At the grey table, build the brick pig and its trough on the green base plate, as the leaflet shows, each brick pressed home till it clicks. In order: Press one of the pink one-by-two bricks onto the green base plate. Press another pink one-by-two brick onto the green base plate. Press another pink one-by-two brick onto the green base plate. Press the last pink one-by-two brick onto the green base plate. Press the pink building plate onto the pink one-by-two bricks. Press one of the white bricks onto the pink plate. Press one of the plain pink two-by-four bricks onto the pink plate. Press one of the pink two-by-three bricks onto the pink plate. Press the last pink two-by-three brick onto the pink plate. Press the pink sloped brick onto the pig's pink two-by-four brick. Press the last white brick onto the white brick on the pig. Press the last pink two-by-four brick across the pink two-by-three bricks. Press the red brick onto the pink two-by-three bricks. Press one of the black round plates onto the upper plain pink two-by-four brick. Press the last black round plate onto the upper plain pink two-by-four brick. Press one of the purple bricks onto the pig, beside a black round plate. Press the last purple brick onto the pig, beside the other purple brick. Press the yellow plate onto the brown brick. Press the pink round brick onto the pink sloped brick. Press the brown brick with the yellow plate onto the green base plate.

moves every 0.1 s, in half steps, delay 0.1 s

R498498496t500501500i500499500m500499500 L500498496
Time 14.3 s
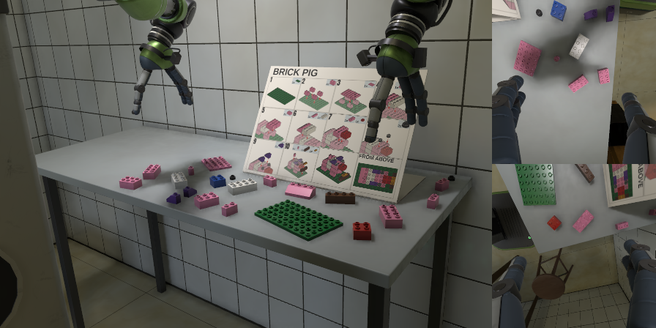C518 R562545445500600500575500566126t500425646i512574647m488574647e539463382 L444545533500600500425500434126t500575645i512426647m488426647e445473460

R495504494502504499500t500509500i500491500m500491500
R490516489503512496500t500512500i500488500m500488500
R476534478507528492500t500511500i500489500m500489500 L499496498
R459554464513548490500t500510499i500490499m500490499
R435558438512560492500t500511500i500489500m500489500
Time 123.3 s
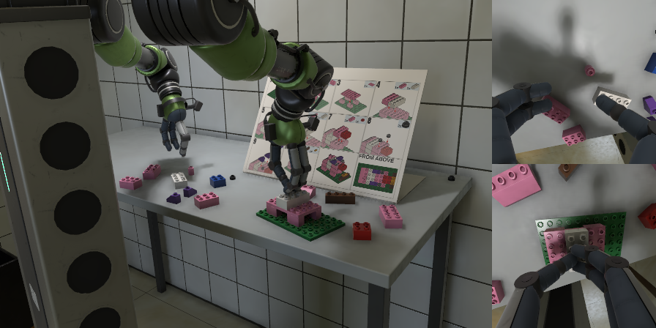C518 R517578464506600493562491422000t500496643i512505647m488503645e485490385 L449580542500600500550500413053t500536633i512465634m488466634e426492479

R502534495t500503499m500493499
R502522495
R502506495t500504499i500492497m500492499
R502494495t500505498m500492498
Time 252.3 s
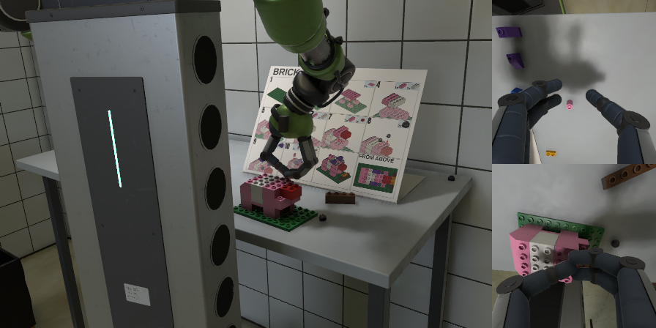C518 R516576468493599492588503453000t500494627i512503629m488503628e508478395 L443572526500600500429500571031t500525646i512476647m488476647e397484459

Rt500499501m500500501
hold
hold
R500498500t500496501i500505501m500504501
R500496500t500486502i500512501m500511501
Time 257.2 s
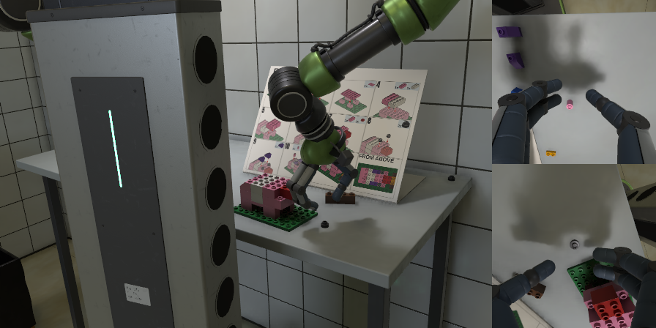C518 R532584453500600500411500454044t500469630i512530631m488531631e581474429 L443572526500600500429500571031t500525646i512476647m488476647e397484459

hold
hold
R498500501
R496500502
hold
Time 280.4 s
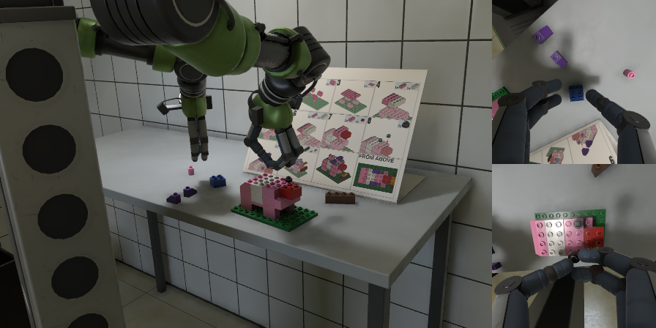C518 R508567462501599514574509434001t500491630i512514631m488504628e477489373 L466572511500600500480500598031t500525646i512476647m488476647e391484480

R503502501498500501500
hold
hold
hold
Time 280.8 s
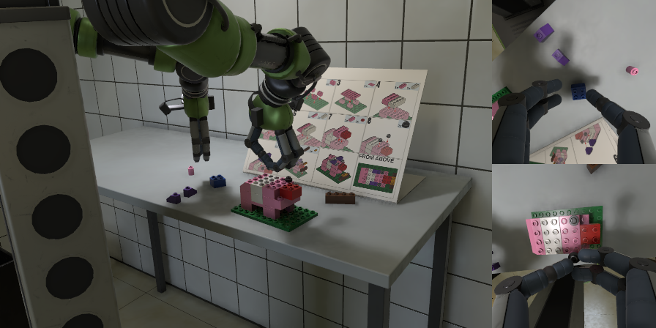C518 R508567461500599513573509432001t500491630i512514631m488504628e475489372 L468572511500600500482500598031t500525646i512476647m488476647e392484481

R499498498
hold
hold
hold
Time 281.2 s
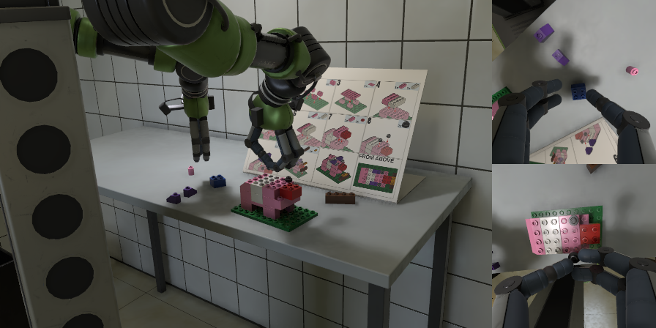C518 R508567461500599513573509432001t500491630i512514631m488504628e475489373 L467572511500600500482500598031t500525646i512476647m488476647e392484481

R499508498502500499500
R496518497504500498500
R494528496505500497500
R493534494506500499500
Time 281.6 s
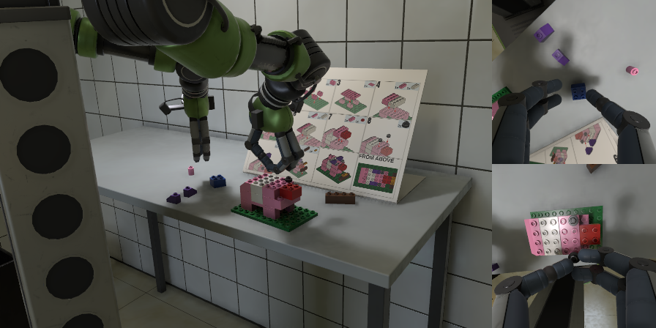C518 R508569461501599514573509433001t500491630i512514631m488504628e475489372 L468572511500600500482500598031t500525646i512476647m488476647e392484481

R496534495
R496530497504500498500
R499520498
hold
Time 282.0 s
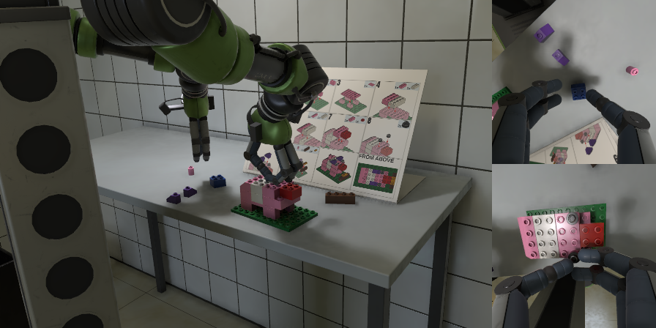C518 R507574460502599517573510433001t500491630i512514631m488504628e475489372 L467572511500600500482500598031t500525646i512476647m488476647e392484481

R499504498500500500500
hold
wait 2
R500502500498500501500
R499504503497500504500
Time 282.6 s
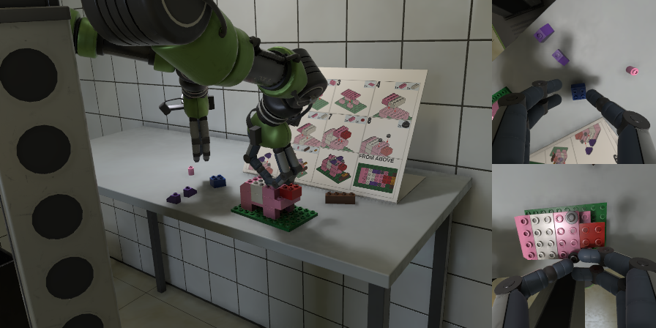C518 R507575460502599517573510433001t500491630i512514631m488504628e475489372 L467572511500600500482500598031t500525646i512476647m488476647e392484481

hold
R498504501
R499504498
R499504498
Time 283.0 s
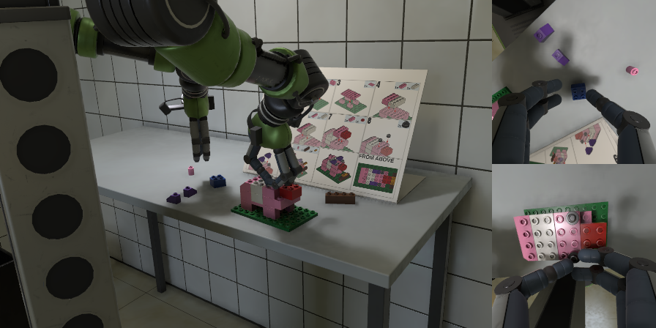C518 R507575460500599515573510433001t500491630i512514631m488504628e476489373 L467572511500600500482500598031t500525646i512476647m488476647e392484481

hold
R500502500
hold
hold
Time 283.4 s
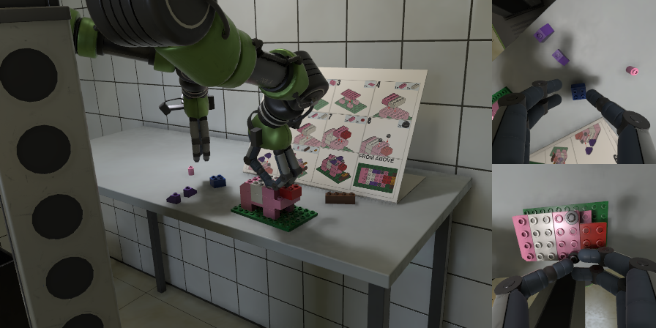C518 R507576460500599515573510433001t500491630i512514631m488504628e476490374 L467572511500600500482500598031t500525646i512476647m488476647e392484481

R500508500504500498500
R499516498506500495500
R499518498506500495500
R500516500
